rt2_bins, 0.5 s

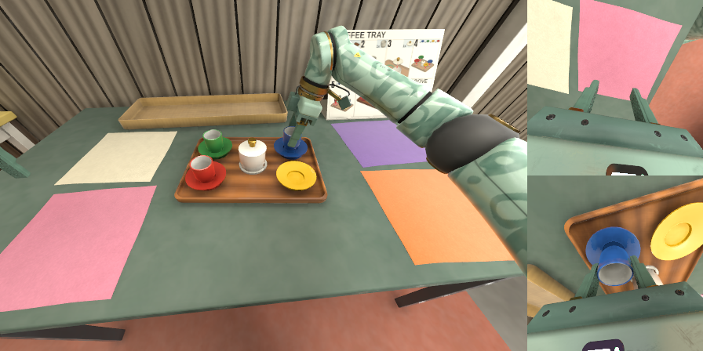R 691 -131 67, 3 26 -97, -99 12 0, 53. L 481 381 147, 2 0 -100, -100 0 -2, 56. Base. Head -6 46. Camera 266 -8 354, 69 -7 -72, -10 -100 0

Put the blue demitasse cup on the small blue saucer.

0 128 128 120 128 128 128 146 128 128 128 128 128 128 125 128 128 128 128 128
